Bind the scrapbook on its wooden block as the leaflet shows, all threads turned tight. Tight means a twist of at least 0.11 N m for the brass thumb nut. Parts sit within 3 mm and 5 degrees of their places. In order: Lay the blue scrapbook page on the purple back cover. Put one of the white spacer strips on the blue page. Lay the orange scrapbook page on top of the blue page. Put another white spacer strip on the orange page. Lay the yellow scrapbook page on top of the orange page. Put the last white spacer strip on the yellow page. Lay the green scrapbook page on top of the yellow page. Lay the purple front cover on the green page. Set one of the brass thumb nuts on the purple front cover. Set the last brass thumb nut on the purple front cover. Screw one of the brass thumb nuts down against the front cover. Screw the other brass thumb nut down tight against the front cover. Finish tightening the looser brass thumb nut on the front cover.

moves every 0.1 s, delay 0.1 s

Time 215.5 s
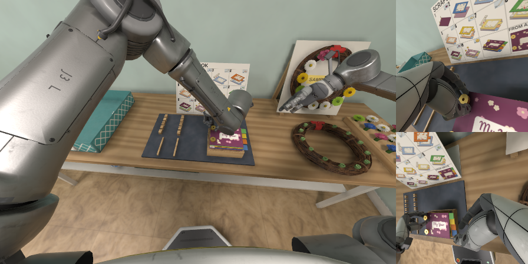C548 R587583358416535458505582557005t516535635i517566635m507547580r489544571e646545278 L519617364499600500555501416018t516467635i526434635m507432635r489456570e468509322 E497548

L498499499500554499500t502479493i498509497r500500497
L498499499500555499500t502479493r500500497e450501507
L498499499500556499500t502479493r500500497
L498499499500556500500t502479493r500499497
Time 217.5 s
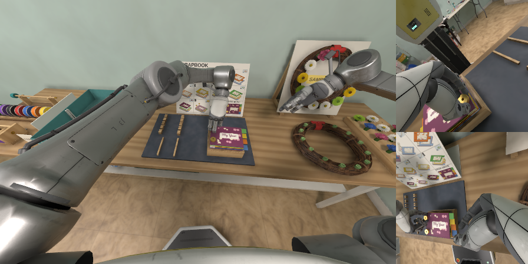C548 R587583358416535458505582557005t516535635i517566635m507547580r489544571e646545278 L519617364501600500529500596016t516466634i525434635m506433635r489454560e473544328 E497548

Lt500481494i498510497
Lt500480494
Lt500485496i499507498m500507498
L499499498500499500500t500495499i500503499m500502499
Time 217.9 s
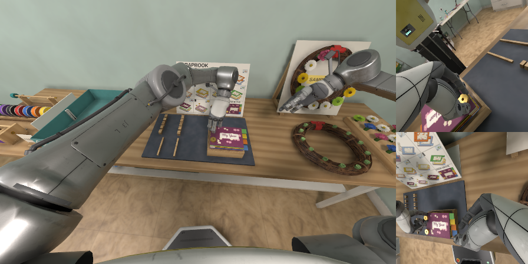C548 R587583358416535458505582557005t516535635i517566635m507547580r489544571e646545278 L519617364500600500533500594016t516466634i525434635m506432635r489454560e475546327 E497548

L500498498500497500500t500501500i500500499m500499500
L500496498500490500500i500499500e498512501
L499494498500481500500t500501500
L497494498500466500500t500501500i499500500m500499500
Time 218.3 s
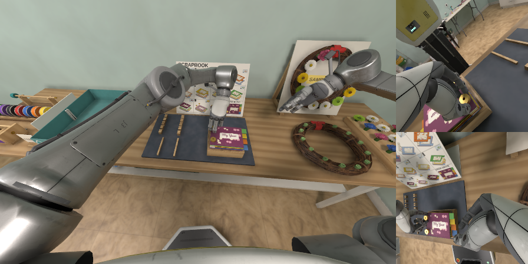C548 R587583358416535458505582557005t516535635i517566635m507547580r489544571e646545278 L519616364500600500523500597020t516467634i526431636m506431635r489454560e475547328 E497548

L497494498501452500500t500503500i499499500m500497500
L497494498500446499500i499498500
L498494498500445498500i500498500m500499500e438481508
L499495498500445498500t500502500r500502504e441478503
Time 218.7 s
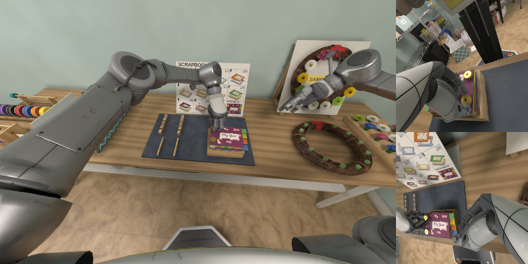C548 R587583358416535458505582557005t516535635i517566635m507547580r489544571e646545277 L519614364499600500456499590025t515470634i525430636m506428635r489454560e455541332 E497548

L499496498500444498500i500499500m501500500r500501506
L499498498500444498500i500499500r500501506
L499499498500445499500r500501506
L499499498501445499500m500499500r500501505
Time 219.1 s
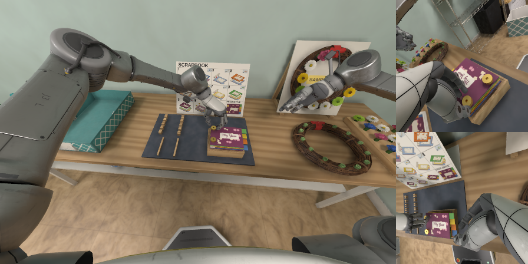C548 R587583358416535458505582557005t516535635i517566635m507547580r489544571e647545278 L519614364499600500404499529027t515471634i525428636m507428635r489455566e432531332 E497548

L500498498501445499500r500501504
L501498497501445499500
L501498498501445499500
L499498500501445499500e569450475
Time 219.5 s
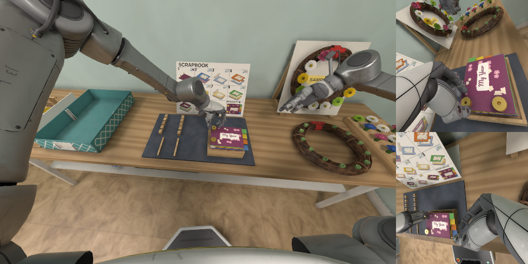C548 R587583358416535458505582557005t516535635i517566635m507547580r489544571e647545278 L521613363500600499413499450028t515471634i525428636m507427635r489457571e435509327 E497548

L498498501502445500500e567466475
L495500502502444502500e562481478
L494501501501444502500e552495484
L495504500501445502500e537512497
